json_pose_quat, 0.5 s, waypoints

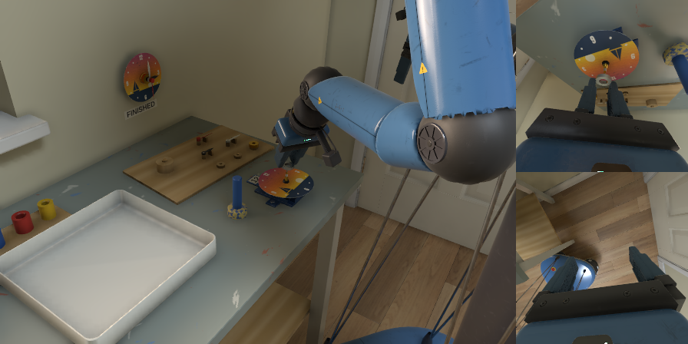R 546 -240 147, 16 5 -99, 43 -90 3, 94. L 316 223 84, 50 4 -87, -6 100 0, 24. Base. Camera -411 560 544, 80 -30 -53, -34 -94 2
{"right": {"position": [0.546, -0.240, 0.147], "rotation": [0.006, -0.972, -0.219, -0.085], "gripper": 0.094}, "left": {"position": [0.316, 0.223, 0.084], "rotation": [0.257, -0.030, 0.966, 0.010], "gripper": 0.024}, "base": [0.000, 0.000, 0.000]}

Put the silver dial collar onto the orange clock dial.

{"left": {"position": [0.317, 0.224, 0.066], "rotation": [0.259, -0.031, 0.965, 0.007], "gripper": 0.009}}
